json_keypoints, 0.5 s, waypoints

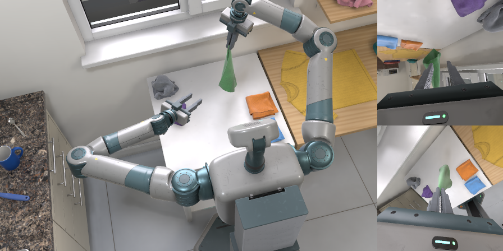R 647 -83 1181, 8 16 -98, -76 -63 -16, 4. L 560 108 979, 59 -71 -38, 77 64 0, 45. Base. Camera -530 254 2536, 52 -5 -85, -22 -97 -8
{"right": {"points": [638.2, -101.2, 1299.6, 656.6, -75.0, 1183.4, 638.1, -90.2, 1179.5]}, "left": {"points": [489.1, 193.5, 1023.9, 585.0, 128.6, 978.7, 535.2, 87.3, 978.8]}, "base": [0.0, 0.0, 0.000]}

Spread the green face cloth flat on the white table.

{"right": {"points": [638.0, -101.2, 1299.6, 656.9, -74.6, 1183.4, 637.4, -90.6, 1179.4]}, "left": {"points": [489.2, 193.8, 1023.9, 585.1, 128.9, 978.8, 535.4, 87.5, 978.9]}, "base": [0.3, 0.0, 0.000]}
